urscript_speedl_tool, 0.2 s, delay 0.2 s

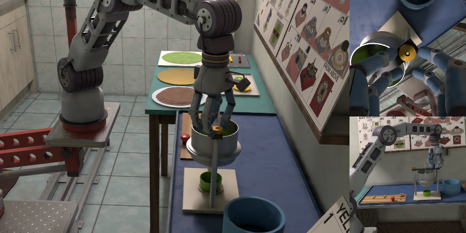R 94 432 883, 0 100 1, -66 1 -75, 31, tips 18 -23 146, 18 24 147, -18 15 144, -18 -16 144. Camera 675, 1 42 91, 100 -2 0

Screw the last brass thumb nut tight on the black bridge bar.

speedl(in_tool([0.008, 0.036, -0.001, -0.01, 0.00, -2.24]), a=5)
rq_move(195)
set_thumb([0.000, 0.000, 0.000])
set_index([0.000, 0.000, 0.000])
set_middle([0.000, 0.000, 0.000])
set_ring([0.000, -0.005, 0.006])
